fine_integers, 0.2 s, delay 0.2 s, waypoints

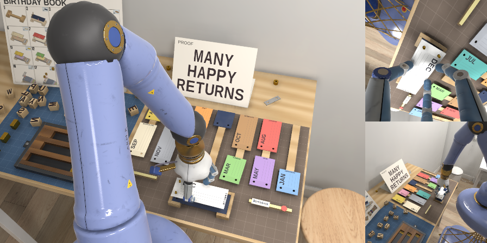R 369 -11 59, 3 -1 -100, 100 1 3, 48, tips 0 -39 147, 24 18 150, -23 17 150. Base. Camera -57 -171 896, 58 24 -78, 30 -95 -7
36916,-1120,5881,21947,22117,189,4845,0,-3868,14724,2363,1758,14956,-2277,1720,15008,0,0,0

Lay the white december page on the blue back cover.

36916,-1120,4081,21939,22135,193,3344,0,-2382,14349,1895,937,14740,-1846,906,14814,-12,3,0
